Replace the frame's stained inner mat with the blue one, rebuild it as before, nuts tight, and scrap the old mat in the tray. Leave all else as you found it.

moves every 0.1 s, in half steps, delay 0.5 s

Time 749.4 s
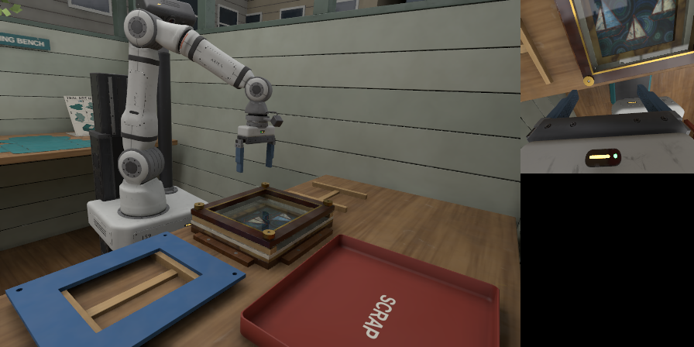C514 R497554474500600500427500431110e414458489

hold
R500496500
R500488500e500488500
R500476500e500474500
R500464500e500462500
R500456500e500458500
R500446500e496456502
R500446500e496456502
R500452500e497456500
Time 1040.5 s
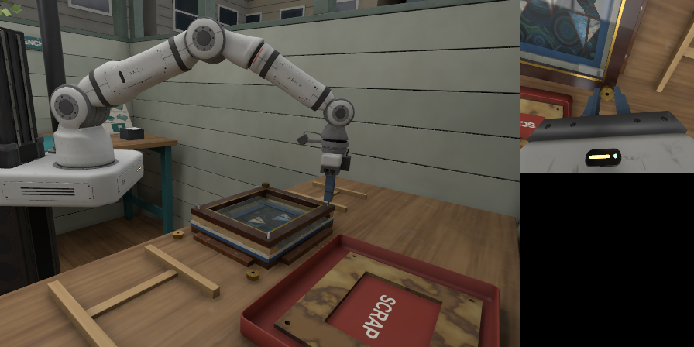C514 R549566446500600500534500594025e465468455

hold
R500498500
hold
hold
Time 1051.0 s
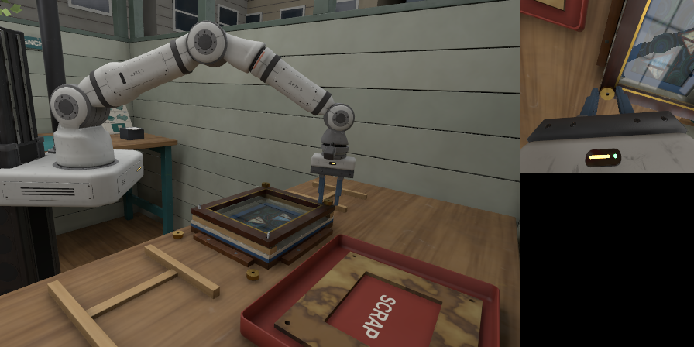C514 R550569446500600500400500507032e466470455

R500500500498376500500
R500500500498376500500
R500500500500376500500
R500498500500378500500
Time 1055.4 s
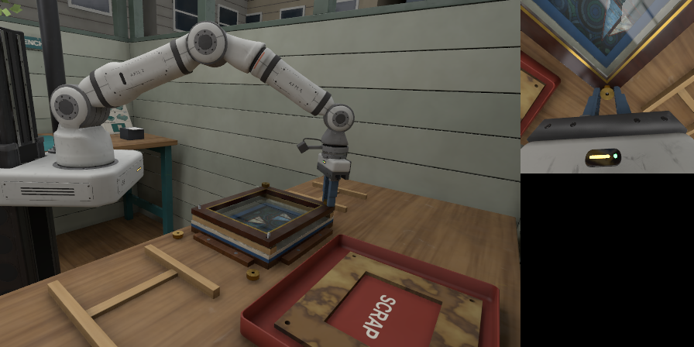C514 R550569446500600500486500599025e466470455

R498500500500376500500
R500500500500376500500
R500500500500376500500
R500500500500376500500
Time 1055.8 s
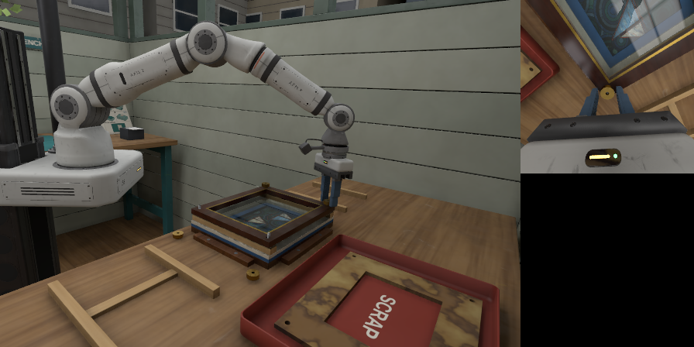C514 R550569446500600500443500582033e466470455

R500500500498376500500
R500500500498378500500
R498500500500378500500
R498498500500376500500
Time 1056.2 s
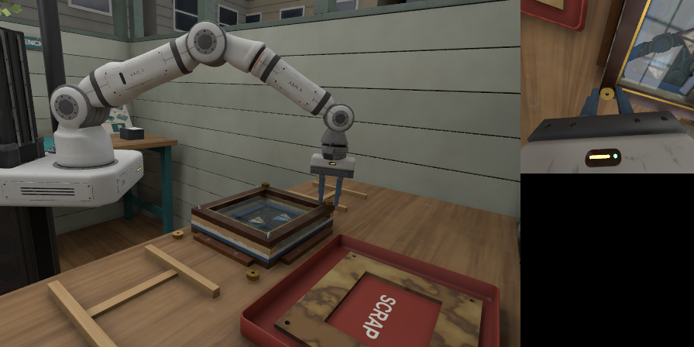C514 R549569446500600500402500519031e466470455

R500498500500376500500
R500498500500376500500
R500500500498376500500
R500500498498376500500
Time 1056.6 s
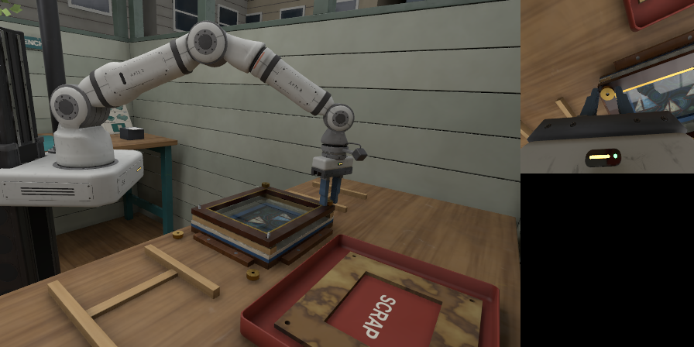C514 R550569446500600500432500427031e466470455

R500500500500376500500
R500500500500376500500
R500500500500378500500
R500498500498378500500
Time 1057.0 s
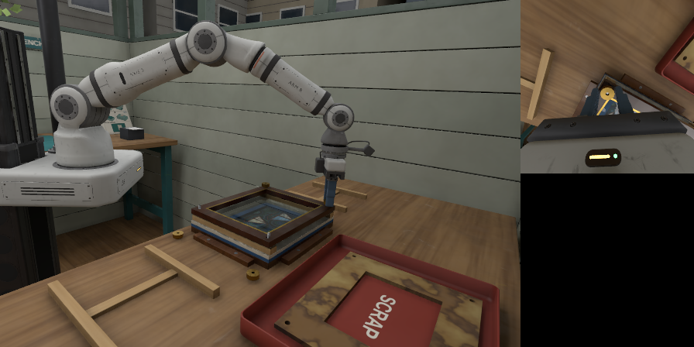C514 R549569446500600500503500400031e466470455

R500500500498376500500
R498500500500376500500
R498500500500376500500
R500498500500392500489
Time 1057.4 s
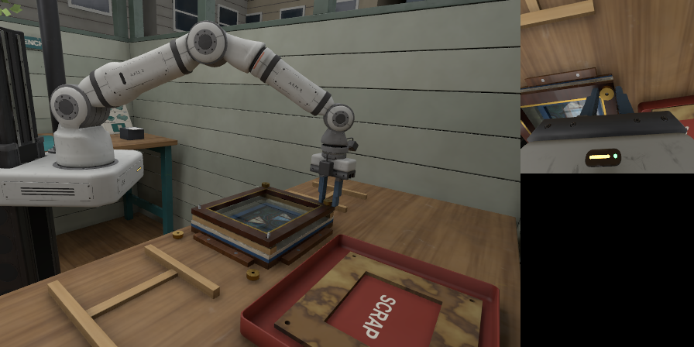C514 R550569446500600500580500440031e466470455

R500498500500476500500
R500500500500566500500
R500500500500614500500
R500500500500624500500
